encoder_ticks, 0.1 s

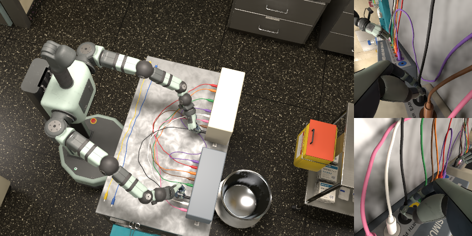R joints 92 18 -9 32 -46 -21 -98, 704 -303 52, 71 -19 -68, -3 95 -31, 0, tips 18 31 104, 15 49 105, 5 37 56, -8 35 49. L joints 96 -3 -9 46 -43 1 -81, 700 70 51, 70 -2 -71, 2 100 0, 0, tips 17 -33 106, 14 -48 106, 5 -37 56, -8 -36 49. Torso joints 750. Base. Camera 721 -692 2026, -7 37 -92, 97 25 2
3096,2258,1949,2414,1527,1805,931,0,18,31,104,15,49,105,5,37,56,-8,35,49,3136,2014,1943,2572,1559,2059,1130,0,17,-33,106,14,-48,106,5,-37,56,-8,-36,49,750,0,0,2048

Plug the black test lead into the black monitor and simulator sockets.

3085,2257,1954,2392,1532,1811,933,0,13,38,102,15,42,103,5,37,57,-8,35,49,3122,2016,1945,2543,1572,2059,1133,0,12,-42,103,15,-39,103,5,-37,55,-8,-36,49,750,0,0,2048
